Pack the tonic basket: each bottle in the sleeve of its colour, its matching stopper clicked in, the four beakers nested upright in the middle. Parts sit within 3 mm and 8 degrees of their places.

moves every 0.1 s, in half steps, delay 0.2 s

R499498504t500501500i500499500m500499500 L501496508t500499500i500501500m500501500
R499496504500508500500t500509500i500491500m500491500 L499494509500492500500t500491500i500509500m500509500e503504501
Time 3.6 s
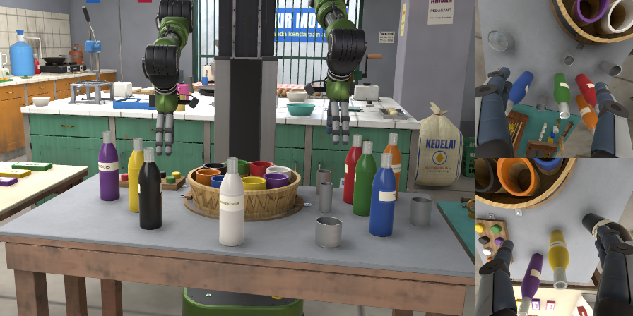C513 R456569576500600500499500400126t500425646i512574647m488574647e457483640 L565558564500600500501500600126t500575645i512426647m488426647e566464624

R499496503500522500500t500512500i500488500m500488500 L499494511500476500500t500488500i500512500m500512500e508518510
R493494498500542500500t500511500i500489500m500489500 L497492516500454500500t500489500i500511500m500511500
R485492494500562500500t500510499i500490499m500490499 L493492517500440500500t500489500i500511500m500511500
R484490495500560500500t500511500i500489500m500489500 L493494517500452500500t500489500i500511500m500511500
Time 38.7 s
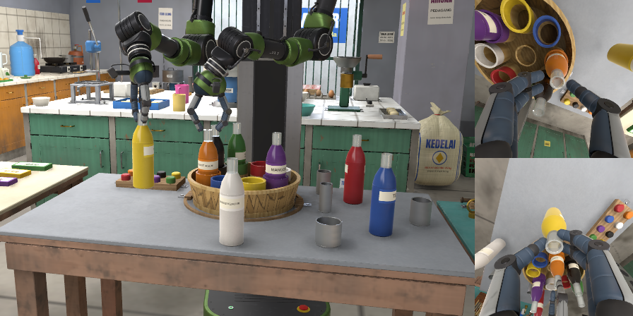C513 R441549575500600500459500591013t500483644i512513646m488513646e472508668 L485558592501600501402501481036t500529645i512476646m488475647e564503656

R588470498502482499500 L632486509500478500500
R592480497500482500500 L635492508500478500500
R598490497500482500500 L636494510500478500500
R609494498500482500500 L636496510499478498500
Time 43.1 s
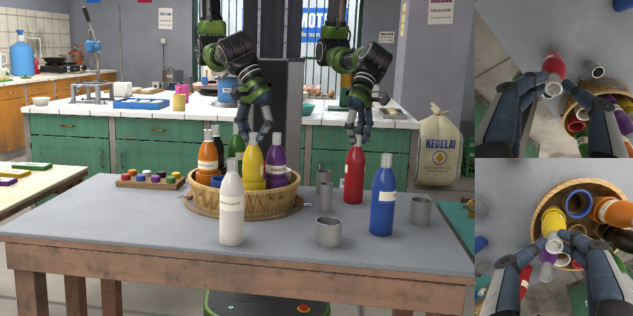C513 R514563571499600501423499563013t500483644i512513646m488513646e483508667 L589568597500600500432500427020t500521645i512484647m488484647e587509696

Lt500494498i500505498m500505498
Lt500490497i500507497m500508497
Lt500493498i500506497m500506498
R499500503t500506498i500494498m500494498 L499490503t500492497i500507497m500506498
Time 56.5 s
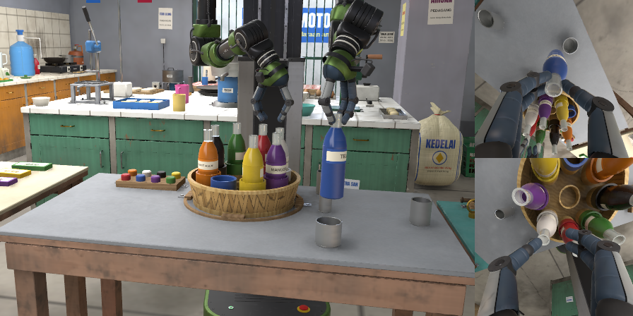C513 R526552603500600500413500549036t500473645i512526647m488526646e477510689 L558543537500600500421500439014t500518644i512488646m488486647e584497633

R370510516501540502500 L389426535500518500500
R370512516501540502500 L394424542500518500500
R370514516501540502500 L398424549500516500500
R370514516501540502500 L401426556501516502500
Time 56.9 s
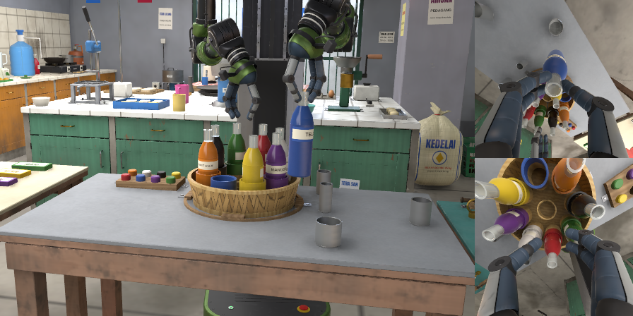C513 R504552605501600500427500568036t500473645i512526647m488526646e476508700 L539530541500600500415500447014t500518644i512488646m488486647e577495632

R370514516499540503500 L405426563501516502500
R370514516499540503500 L408428571501518502500
R369514518499540503500 L411428576500518500500
R370516516501540502500 L411440582500518500500
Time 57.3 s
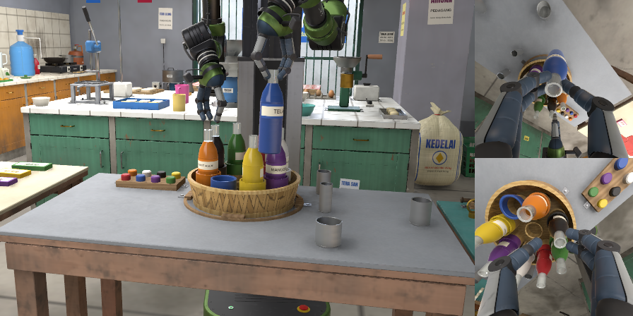C513 R482555607501600500444500583036t500473645i512526647m488526646e481507707 L522518550500600500411500455014t500518644i512488646m488486647e570494632

R370520516501540504500 L410456585500518500500
R378528513501540504500 L413488586501518502500
R389540514501538502500 L421530579501516502500
R413548512501532502500 L435570566501514502500
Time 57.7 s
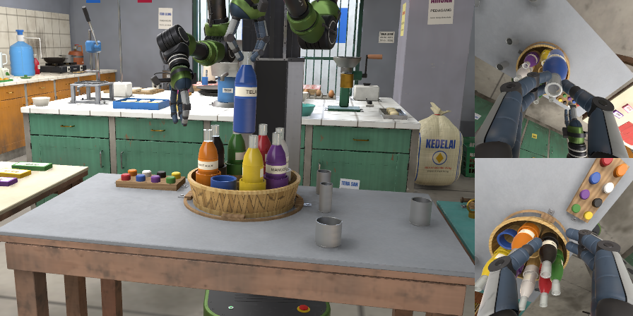C513 R460558609501600500465500594036t500473645i512526647m488526646e488507705 L506509564500600499406500465014t500518644i512488646m488486647e563494635

R444548508501522502500 L455600549500512500500
R472538505 L471614533500510500500
R491522503499506503500 L485618520500508500500
L494604513501506502500t500487496m500514494
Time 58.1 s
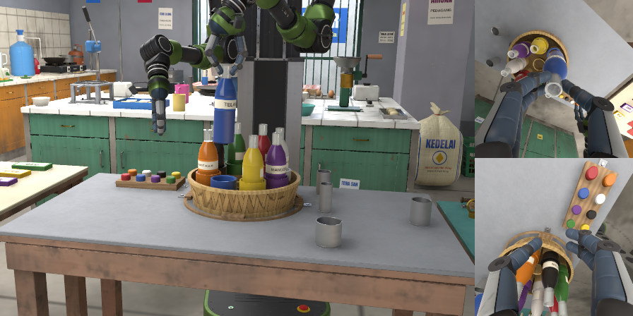C513 R446565611501600500482500598036t500473645i512526647m488526646e490508700 L495522574500600500404500473014t500518644i512488646m488486647e561497642

R501502502 L498580507
L499550504499504503500
L501524504
hold
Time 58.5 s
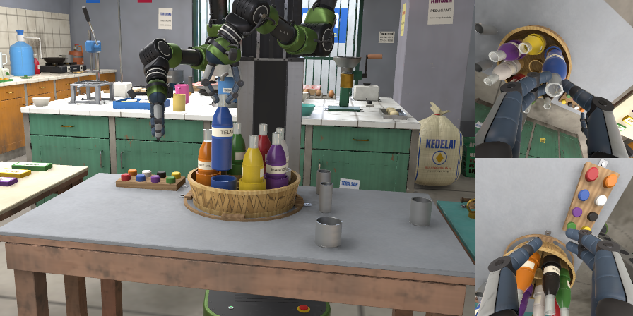C513 R445567611500600500484500599036t500473645i512526647m488526646e491508700 L493540576500600500403500476014t500519645i512489646m488486646e563499647

L503498503500500500500
hold
L503494501
hold
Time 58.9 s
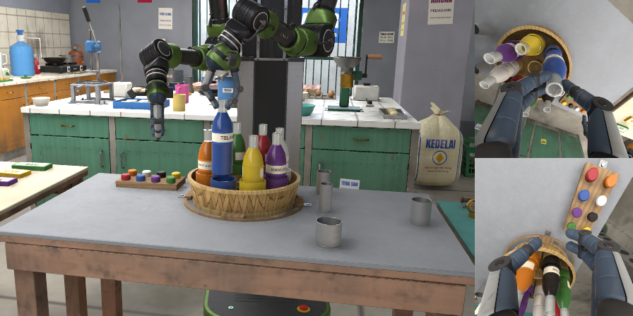C513 R445568611500600500484500599036t500473645i512526647m488526646e491508700 L493541576500600500403500477014t500519645i512489646m488486646e563500647

hold
hold
R505498503 L505494503
hold
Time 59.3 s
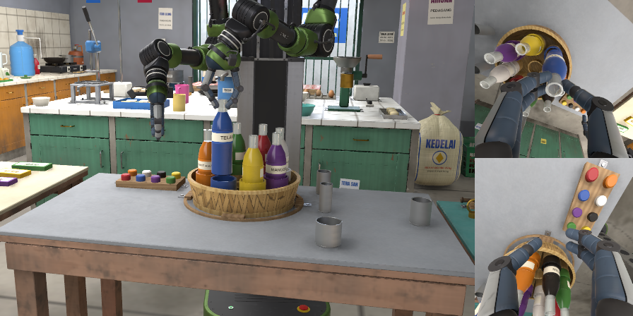C513 R445567611500600500484500599036t500473645i512526647m488526646e491508700 L493541576500600500403500477014t500519645i512489646m488486646e563500647

hold
hold
hold
L504506501
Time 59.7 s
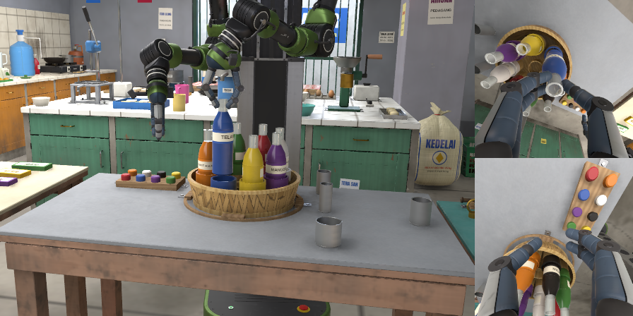C513 R445567611500600500484500599036t500473645i512526647m488526646e491508700 L494541576500600500403500477014t500519645i512489646m488486646e563500647

L506516498502500499500
L508526499
L506532500
L504548501
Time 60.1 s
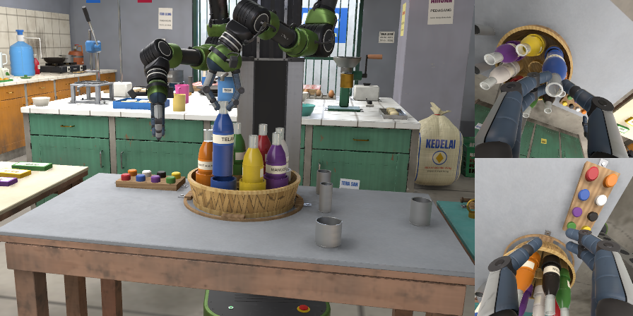C513 R445567611500600500484500599036t500473645i512526647m488526646e491508700 L494543575500600501403500477014t500519645i512489646m488486646e564500647

L503564501
L501580502
L501584504
L501570504
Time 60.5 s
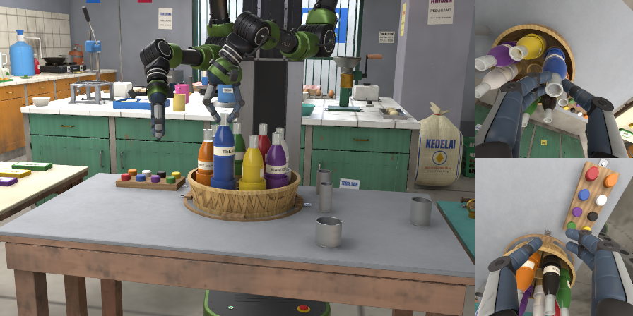C513 R445567611500600500484500599036t500473645i512526647m488526646e491508700 L494552575501600501403501477014t500519645i512489646m488486646e564500647

L503548503
L503524501
hold
hold
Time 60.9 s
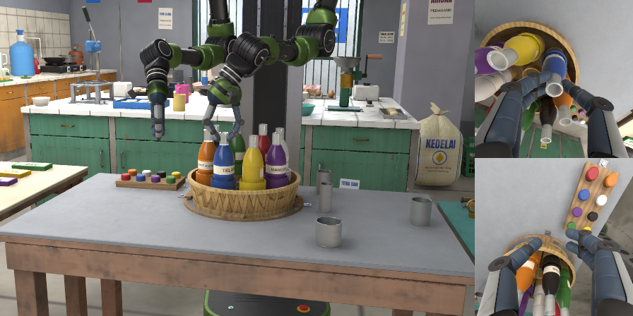C513 R445567611500600500484500599036t500473645i512526647m488526646e491508700 L494564575501600501403501477014t500519645i512489646m488486646e564500647

hold
R489510493500504500500t500495500i500504500m500505501 L503500503500498500500t500490496i500508496m500510496
R476526485500508500500t500494500i500506500m500506501 Lt500496499i500503499m500503499
R456548470500516500500 L501500504500496500500t500501500i500499500m500499500
R441568461500520500500m500503500 L501498502t500502500i500498500m500498500
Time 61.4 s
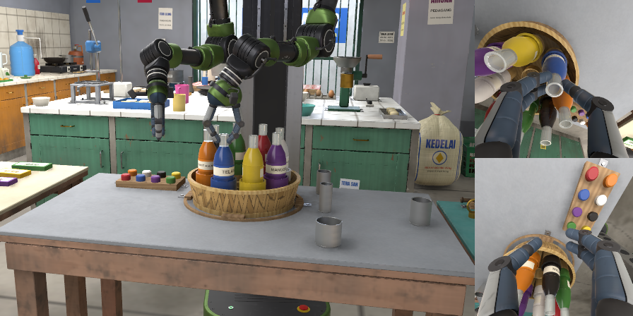C513 R445568611500600500484500599037t500472645i512527647m488527646e491508700 L494564575500600501403500477014t500519645i512489646m488486646e564500647

R429580452501524502500 L501484502t500503500i500497500m500497500
R424586449501526502500 L503468501500498500500t500504500i500496500m500496500
R427584451501526502500 L514448497498496501500t500513500i500483500m500486500
R431578456499526503500 L529444492498492501500t500520500i500476500m500479500
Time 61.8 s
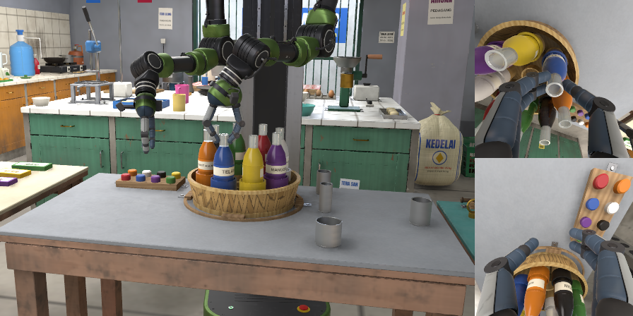C513 R436578604501600500495500600047t500467645i512532647m488532647e485509691 L495564575500600501403501475019t500522645i512487646m488484646e564500647

R444562464499520503500 L560458478498486501500t500525500i500471500m500473500
R460544475499516503500 L588484467500480500500t500521500i500476500m500477500
R479524486 L610508457500476500500t500511500i500484500
L620524454500474500500
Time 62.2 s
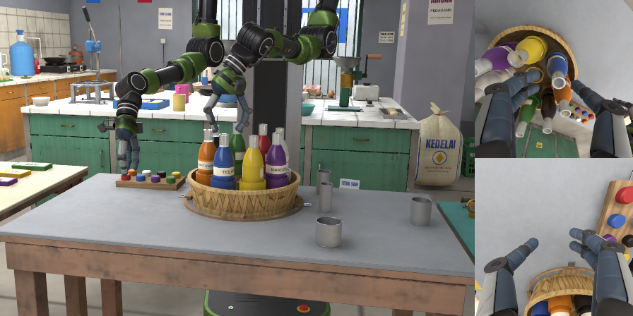C513 R424592596500600501509499600048t500467645i512532647m488532647e476510679 L498556573500600500404500471057t500540645i512466647m488466647e566501649

L622534453500474500500m500497500
L620540456500474500500
L621544460499474498500
L623546464499474498500
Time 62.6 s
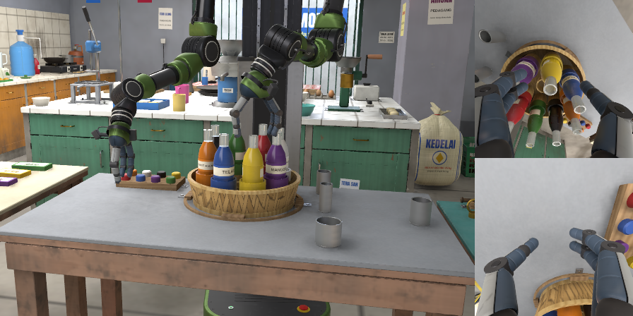C513 R421595594500600501513499599048t500467645i512532647m488532647e473509676 L517558566499600500409500458083t500551645i512451647m488451647e574503650

L624546467499474498500
L624546474498474501500
L625544477498472501500
L626544479497472499500
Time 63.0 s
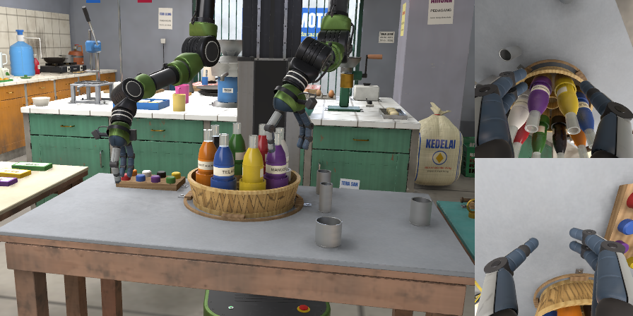C513 R421595594500600500513500599048t500467645i512532647m488532647e473509676 L538566559500600501417500444083t500551645i512450647m488451647e580504650

L627544481499472498500
L628546485499474498500
L628544485499474498500
L627544488499474498500
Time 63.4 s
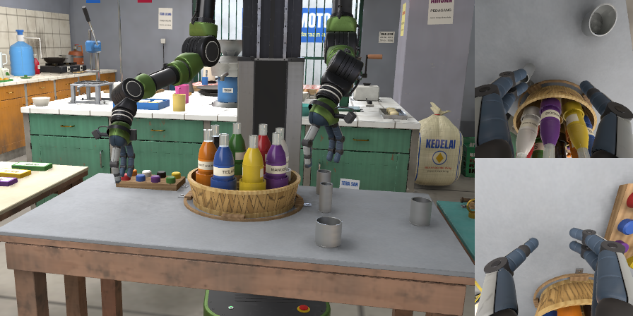C513 R421595594500600500513500599048t500467645i512532647m488532647e473509676 L559574555499600500427500432083t500551645i512450647m488451647e585505651

L627544489499474498500
L626544492499474498500
L622542493500474500500
L612538494500476500500
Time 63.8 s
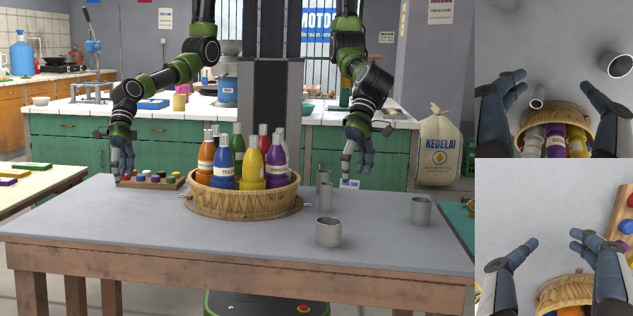C513 R421595594500600500513500599048t500467645i512532647m488532647e473509676 L580582552500600500438500421083t500551645i512450647m488451647e590505650

L592532497499480498500
L565522499499486498500
L538512500
hold
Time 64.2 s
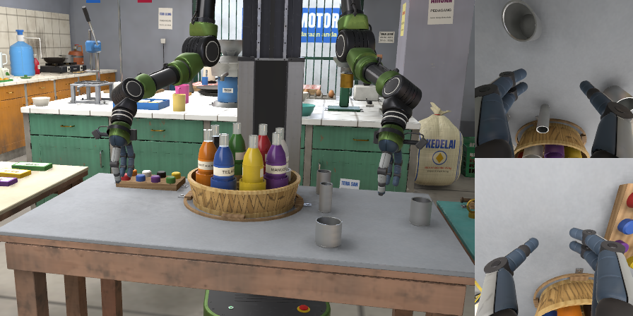C513 R421595594500600500513500599048t500467645i512532647m488532647e473509676 L599589551499600501450500413083t500551645i512450647m488451647e595503646

hold
hold
L501498502
hold
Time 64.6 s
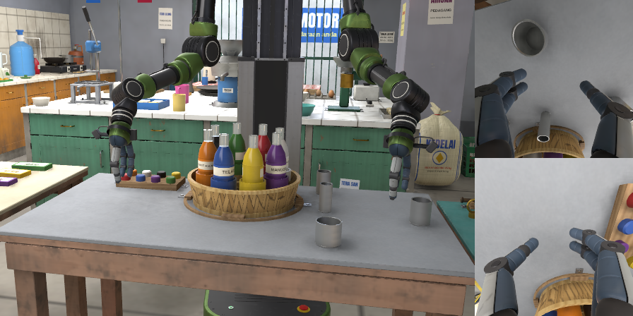C513 R421595594500600500513500599048t500467645i512532647m488532647e473509676 L604591551500600500453500412083t500551645i512450647m488451647e597503645

L501500502
hold
R498500501
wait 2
R501498502
hold
B500500499
B501504492
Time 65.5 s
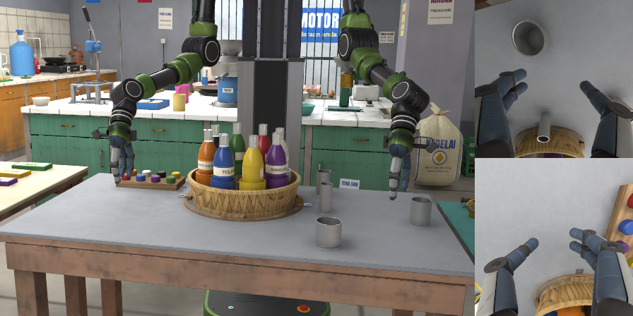C513 R421595594500600500513500599048t500467645i512532647m488532647e473509676 L604591551500600500453500412083t500551645i512450647m488451647e597503645

B502511480
B504518465
B505524452
B507530441
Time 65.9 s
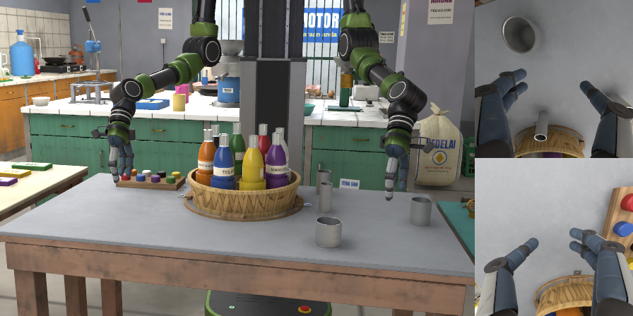C513 R419596598500600500517500599048t500467645i512532647m488532647e475509677 L600591548500600500449500414083t500551645i512450647m488451647e597503643

L503500501 B508534433
B509537428
B509537427
B509536428
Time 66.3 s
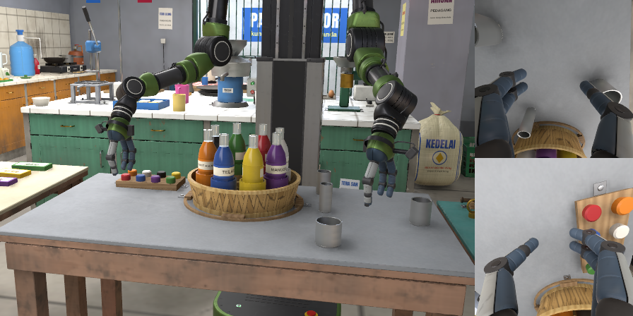C513 R416595617500600501535500594048t500467645i512532647m488532647e483509684 L585591534500600500435500424083t500551645i512450647m488451647e598503630

B509534432
B507530440
B506525451
B504518464
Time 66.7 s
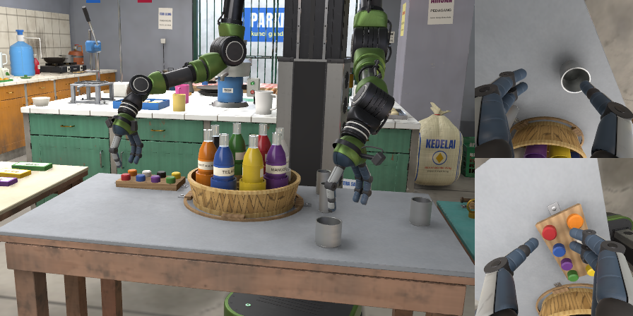C513 R416595641500600501555500584048t500467645i512532647m488532647e498509691 L562591522500600500419500441083t500551645i512450647m488451647e596503610

B502511478
hold
hold
hold
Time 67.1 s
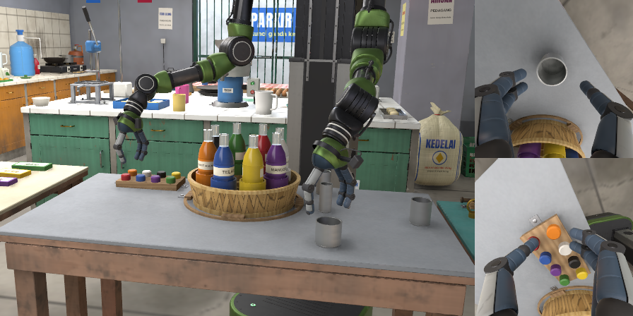C513 R417595648500600501561500579048t500467645i512532647m488532647e503509693 L554591519500600500415500447083t500551645i512450647m488451647e595503605

hold
hold
hold
R506508498t500505500i500495500m500495500 Lt500497500i500504500m500503500
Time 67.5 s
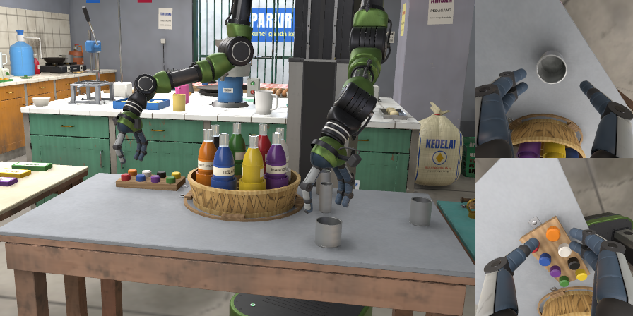C513 R417595649500600500561500579048t500467645i512532647m488532647e503509693 L553591520500600500415500447083t500551645i512450647m488451647e595503605

R507520496498500501500 Lt500491500i500506500m500506500
R507534496t500505500i500495500m500495500 Lt500497500i500502500m500503500
R507542496t500505500i500495500m500495500 Lt500491500i500506500m500506500
R505540496t500505500i500495500m500495500 Lt500502500i500500499m500499500
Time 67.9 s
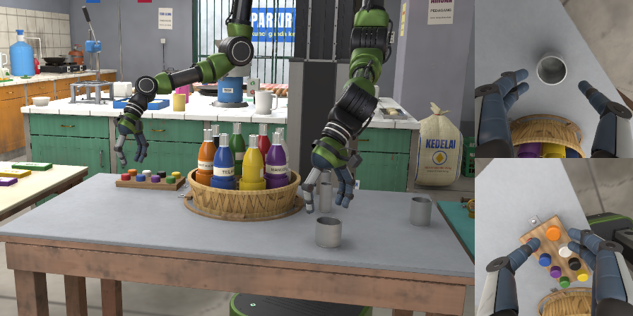C513 R418597648500600500561500579040t500471645i512529647m488528647e503509693 L554591519500600500415500447075t500546646i512454647m488454647e595503605

R504536499t500505500i500495500m500495500 Lm500499500
R503526501t500505500i500495500m500495500 Li500498500
R501516502t500505500i500495500m500495500
Rt500505500i500495500m500495500
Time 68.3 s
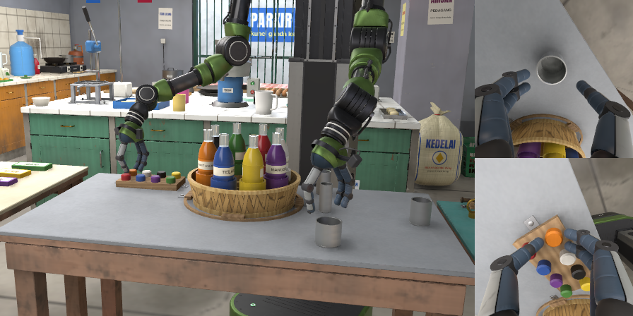C513 R418604647500600500561500579030t500476645i512523647m488523647e500509692 L554591519500600500415500447074t500546646i512455646m488455647e595503605

Rt500499500i500495500m500495500
R503500501t500501500i500499500m500499500
Rt500512496i500491497m500491497
Rt500525489i500483493m500484493
R501498502t500532483i500476489m500477489
